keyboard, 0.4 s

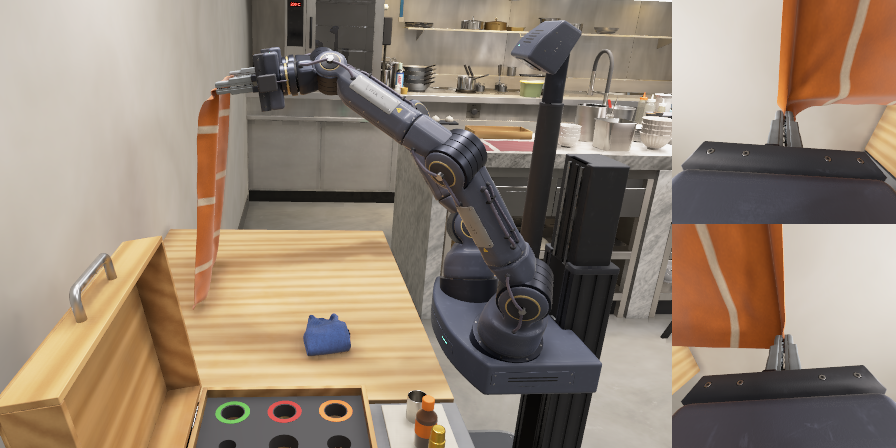R -248 122 1436, -99 15 -8, -15 -99 -1, 2. L -227 122 1163, -99 15 -6, 15 99 1, 2. Base. Camera 1485, 1 33 94, 100 -3 0

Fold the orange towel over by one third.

R> d86 f16 w6 i1 l12 x2 L> d85 f17 w6 i1 l12 x2
